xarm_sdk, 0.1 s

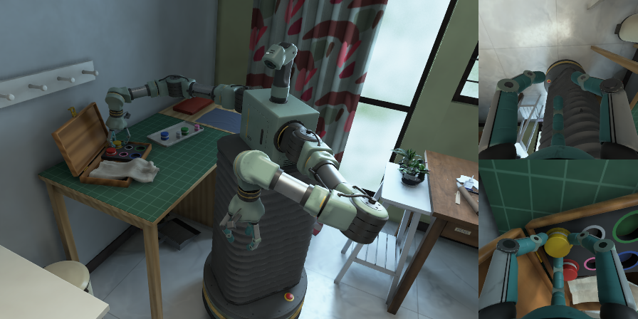R 567 -530 39, 8 -4 -100, -29 95 -6, 36, tips 0 -27 146, 22 12 146, -22 13 145. L 324 380 175, 0 0 -100, 93 -37 0, 48, tips 0 32 146, 28 -16 147, -28 -16 147. Base. Camera 656 945 817, -40 -76 -51, -91 42 8
right.set_servo_cartesian([566.9, -530.3, 39.5, -176.3, 3.6, -162.9])
right.set_gripper_position(214)
right.move_thumb(0.0, -27.0, 145.6)
right.move_index(21.7, 12.2, 145.6)
right.move_middle(-22.3, 12.9, 145.3)
left.set_servo_cartesian([324.5, 380.4, 175.1, 180.0, -0.1, 68.5])
left.set_gripper_position(288)
left.move_thumb(0.0, 32.1, 146.4)
left.move_index(27.8, -15.8, 146.6)
left.move_middle(-27.9, -16.0, 146.8)
base.move(0.0, 0.0, 0.0)

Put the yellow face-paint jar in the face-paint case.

right.set_servo_cartesian([567.4, -530.7, 39.1, -176.3, 3.6, -162.8])
right.set_gripper_position(217)
right.move_thumb(0.0, -28.5, 145.6)
right.move_index(23.2, 12.8, 145.6)
right.move_middle(-23.8, 13.4, 145.3)
left.set_servo_cartesian([324.7, 380.2, 175.1, 180.0, -0.1, 68.5])
left.set_gripper_position(289)
left.move_thumb(0.0, 32.0, 146.4)
left.move_index(28.1, -15.8, 146.6)
left.move_middle(-28.0, -16.1, 147.0)
